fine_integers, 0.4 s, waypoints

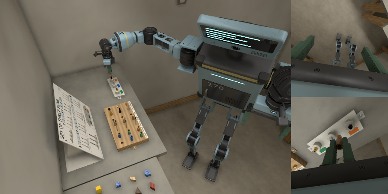R 199 -770 128, 0 1 -100, -85 -53 0, 15. L 483 193 412, 0 0 -100, 0 -100 0, 110. Base. Camera 1069 91 988, -61 -40 -68, -53 85 -2
19853,-76983,12761,-27435,15171,34,1455,48332,19327,41189,-31375,-14,-24,11000,0,0,0

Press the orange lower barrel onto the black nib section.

17289,-79483,11834,-27468,15206,33,0,48363,19350,41282,-31447,-9,18,11000,-5,-15,-1
